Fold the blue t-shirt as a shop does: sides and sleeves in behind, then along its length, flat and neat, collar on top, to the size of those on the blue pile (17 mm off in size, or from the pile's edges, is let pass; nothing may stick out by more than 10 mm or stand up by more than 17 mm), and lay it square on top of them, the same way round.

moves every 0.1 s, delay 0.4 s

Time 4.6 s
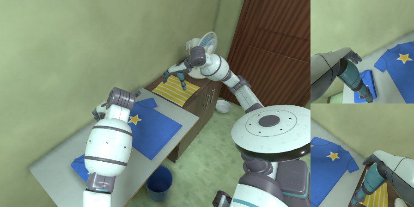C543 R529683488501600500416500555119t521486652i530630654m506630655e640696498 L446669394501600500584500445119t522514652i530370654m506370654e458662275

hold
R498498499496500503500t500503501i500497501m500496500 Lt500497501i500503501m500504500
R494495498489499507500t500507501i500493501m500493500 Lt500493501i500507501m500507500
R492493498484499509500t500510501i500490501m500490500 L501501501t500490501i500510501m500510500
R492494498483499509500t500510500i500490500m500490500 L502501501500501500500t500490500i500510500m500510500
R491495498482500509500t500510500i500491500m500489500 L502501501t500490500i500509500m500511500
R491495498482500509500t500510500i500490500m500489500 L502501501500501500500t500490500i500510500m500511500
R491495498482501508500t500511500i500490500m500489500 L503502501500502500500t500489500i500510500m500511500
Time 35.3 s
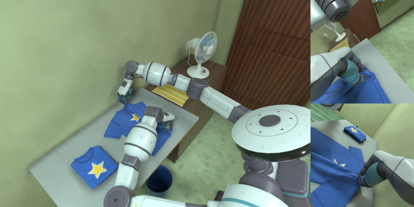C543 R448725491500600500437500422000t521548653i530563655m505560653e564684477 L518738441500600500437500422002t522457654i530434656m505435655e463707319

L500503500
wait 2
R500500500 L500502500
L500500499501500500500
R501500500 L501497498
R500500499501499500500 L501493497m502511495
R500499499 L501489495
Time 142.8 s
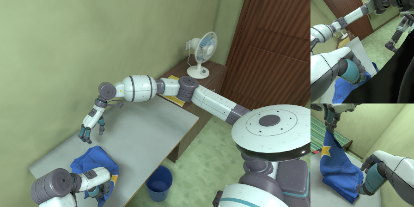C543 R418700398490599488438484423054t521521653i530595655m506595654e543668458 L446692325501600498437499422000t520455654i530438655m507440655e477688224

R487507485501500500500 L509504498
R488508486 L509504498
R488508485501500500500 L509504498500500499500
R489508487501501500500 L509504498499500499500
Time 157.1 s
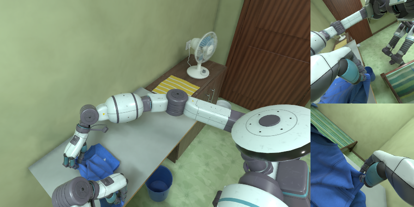C543 R403709369486599493448486416002t522555650i530578654m506577654e526671432 L463697321508600497437503422000t520455654i530438655m507440655e484687214

R496472513496503506500 L497476506504500498500
R496471513496503507500 L497475506504500498500
R495470514496503507500 L497475507504500498500
R495471515497503507500 L498475509504500498500
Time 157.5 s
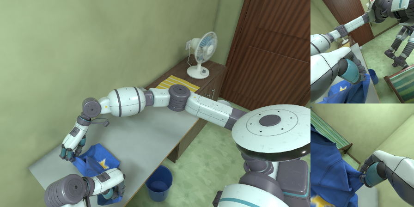C543 R401699372478597488447478418001t522555650i530578654m506576654e529667436 L461688323511599503437509422000t520455654i530438655m507440655e482687217

R496471515497503507500 L498475510504499497500
R496471517497503507500 L498475510505499497500e492496511
R496472517497503506500 L499476511505500498500e492495511
R497473517497503506500 L500477511505500498500
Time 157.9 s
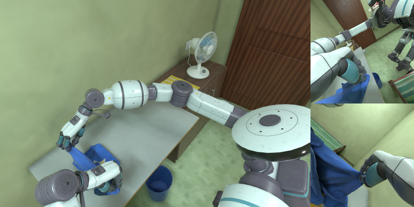C543 R399686378468593485446469422001t522555650i530578654m506576654e532664441 L460678327513599509438515423000t520455654i530438655m507440655e479687221

R497473518498503506500 L501478513504500498500
R497475519498503506500 L501478513504499498500
R498477519499503505500 L502479515504500498500
R499478520499503504500 L503480515504500498500
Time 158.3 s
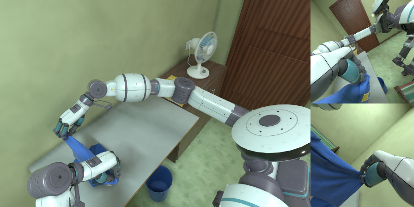C543 R397674385459589483446461426001t522556650i530578654m506576654e535661446 L460667331517597516439523424000t520455654i530438655m507440655e475686227

R500478520499503504500 L504482516504500498500
R500480521499502504500 L505483516504499498500
R501481522499502504500 L506484517503499498500e494494511
R501483523499502503500 L507485517503500498500
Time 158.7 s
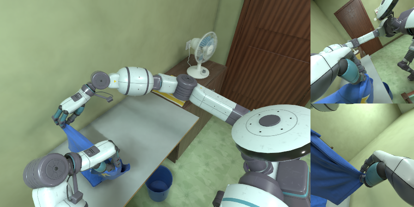C543 R396663393451586483446455429001t522556650i530578654m506576654e538659449 L460658338520596521440529426000t520455654i530438655m507440655e471685233

R503484523500502502500 L508486518503500498500
R504486522500502502500 L508487519503500499500
R505487523 L509489519503499499500
R505489524500501502500 L510491520502499498500
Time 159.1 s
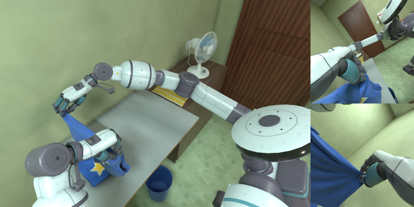C543 R396655402446583483446451432001t522556650i530578654m506576654e541657452 L463651345522594526441534427000t520455654i530438655m507440654e468683239

R506490523 L511492519502500498500
R507492523 L512493520
R507493524 L512494519501500499500e496497511
R507493523 L513496518501500499500e497497508
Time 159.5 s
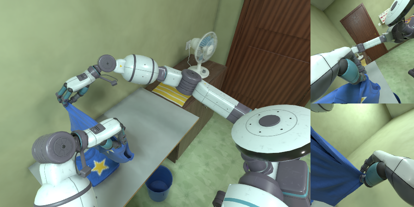C543 R398649412444581484446450433001t522556650i530578654m506576654e544655455 L466645353524592530442538428000t520455654i530438655m507440654e465682246

R508494521 L512496517
R507496519 L511497516501500499500
R506497518 L511498515
R506498516500500499500 L510499513
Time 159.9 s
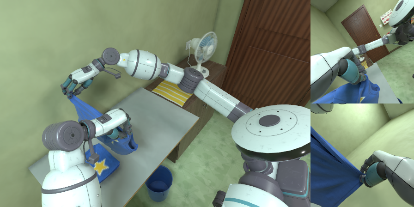C543 R401645421443581485446449433001t522556650i530578654m506576654e547654459 L471642362525592531443540429000t520455654i530438655m507440654e462681252

R505498513 L509499510501500499500
R504499511 L507500508
R502500509 L505501505
R501500506 L504501503
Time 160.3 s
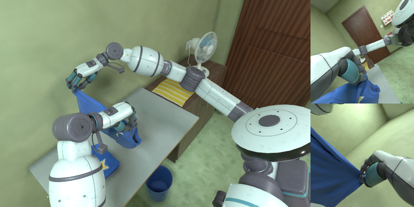C543 R405643429443581484446449433001t522556650i530578654m506576654e550654462 L475641369526591532443541429000t519454654i530438655m507440654e461681257

hold
hold
hold
R499500501500500500500
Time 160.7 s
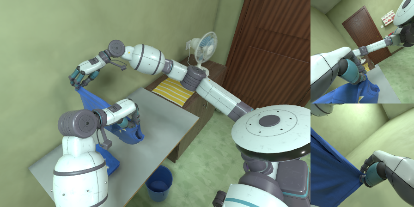C543 R407643433444581484446449433001t522556650i530578654m506576654e551654463 L478641372526591533443542430000t519454654i530438655m507440654e460681260

hold
hold
hold
R498501500
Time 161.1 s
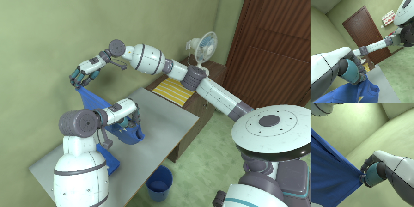C543 R407642433444581484446450433001t522556650i530578654m506576654e552654464 L478641372526591533443542430000t519454654i530438655m507440654e460681261

hold
hold
hold
hold
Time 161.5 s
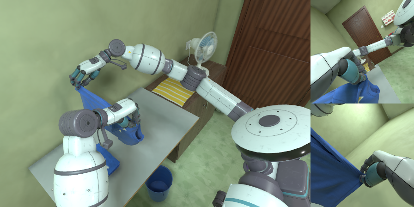C543 R407642433444581484446450433001t522556650i530578654m506576654e552654463 L478641372526591533443542430000t519454654i530438655m507440654e460681261

hold
hold
hold
hold
hold
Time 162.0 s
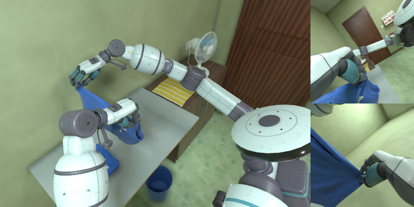C543 R407642433444581484446450433001t522556650i531578654m506576654e552654463 L478641372526591533443542430000t519454654i530438655m507440654e460681261

R499501500 L501502499
R499502500 L501503499
R499504500 L501506499499500500500
R499505500 L500509499
R500506501501500499500 L500511500499500500500e502502494
R500507501 L500513500499500500500
R501508501 L501515500498500500500
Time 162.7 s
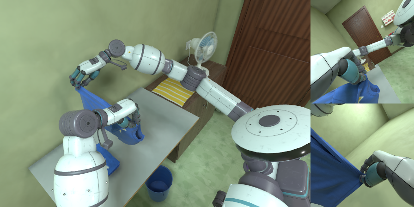C543 R407643433444581484446450433001t522556650i530578654m506576654e552654463 L478641372526591533443542430000t519454654i530438655m507440654e460681260

R501511502500500499500 L502517501
R502512504 L502517503498500501500
R503512505501500499500 L502518504
R505512507501500499500 L504519505498500501500
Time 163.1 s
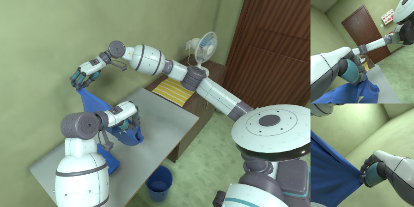C543 R407645433444582485446451432001t522556650i530578654m506576654e552655464 L478645373526591532443541429000t519454654i530438655m507440654e460682259

R506513508501500498500 L505520506
R507514510 L507519508498500501500e500504500
R508514512500500498500 L508518510498500501500e500502500
R510515514500499498500 L509517511498500501500
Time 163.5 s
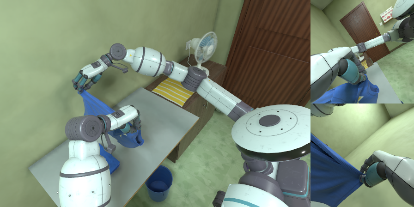C543 R409649434445582485445452432001t522556650i530578654m506576654e554657466 L478652374524592531442539428000t519454654i530438655m507440654e461685258

R511514516501499498500 L510517513498500501500
R512516518501500498500 L511517514498500501500
R512516519501500498500 L512517515498500501500
R513516519501499498500 L513517515498500502500
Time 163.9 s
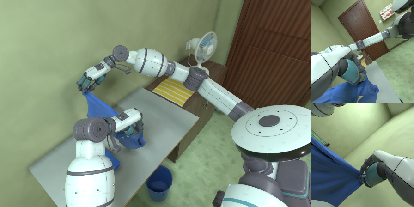C543 R412655438447584486444453431001t522556650i530578654m506576654e557660470 L480660378523593529442537427000t519454654i530438655m507440654e461687258

R514516520501499497500 L514517516498500502500
R515517521 L514516517498500501500
R515517522501500498500 L515517517498500501500e498501511
R515518522501499497500 L515517517498500501500
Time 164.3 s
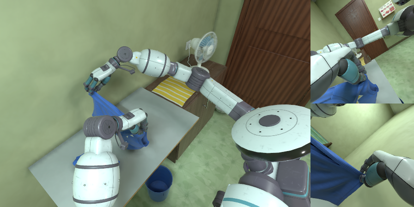C543 R417661445450585487444456430001t522556650i530578654m506576654e562663474 L484667384521594526441533427000t519454654i530438655m507440654e460689262

R515517522501499497500 L515516517498500501500
R514518522501500497500 L515517517498500501500
R514518522501500497500 L514517517498500502500
R515519521501499497500 L515517517498500502500
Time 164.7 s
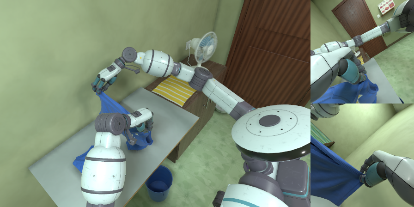C543 R424668454452587487443458429001t522556650i530578654m506576654e567667479 L490673391519595523440530426000t519454654i530438655m507440654e459690268

R515519521501499497500 L515516517498500501500e498501515
R515519520501500497500 L515517517498500501500e498501514
R514518520502500497500 L514517516498500501500
R514518520502499497500 L514517516498500501500
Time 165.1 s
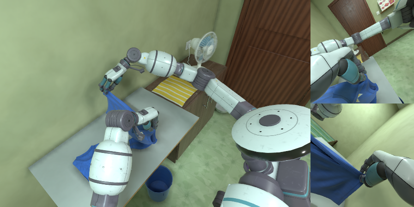C543 R431675463456589488442462428001t522556650i530578654m506576653e573670482 L496680398516596521439526425000t519454654i530438655m507440654e458691274

R514519520501499497500 L515517516498500501500
R514520520501500497500 L515518516498500501500
R514520519501500497500 L514518516498500501500
R513519519501500497500 L514519516498500502500
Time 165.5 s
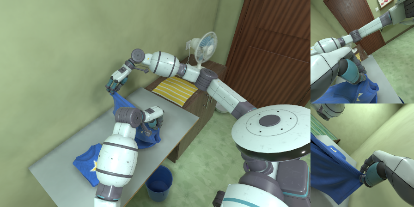C543 R438683471459591489441465427001t522556650i530578654m506576653e578673485 L501687406515597518439523424000t519454654i530438655m507440654e457692281

R513519519502500497500 L514519516e500501516
R513520519502499497500 L514518516498499501500
R513521518501499497500 L514518516498499501500
R513521519501500496500 L514519516498500502500
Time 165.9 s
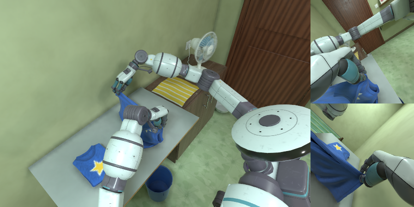C543 R444691479463592490441469426001t522556650i530578654m506576653e582676488 L507694413513598515438520424000t519454654i530438655m507440654e457694289

R513521519502500496500 L514519516498500502500
R513521519502500496500 L514519516498500501500
R513522518501499496500 L514519515498500501500
R513522518501499497500 L514520515498500502500
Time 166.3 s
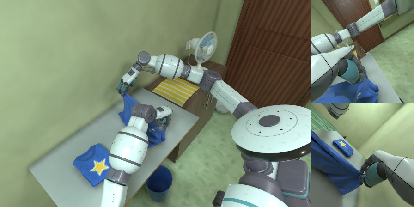C543 R450700487467594492440472425001t522555650i530578654m506576653e586679489 L513701420510599512438516423000t519454654i530438655m507440654e457695296

R512522519501500497500 L514520516498500502500
R513521519502500496500 L514519516498500501500e503502518
R512520517502500496500 L514519515498500501500
R511520516501500496500 L513518514498500501500
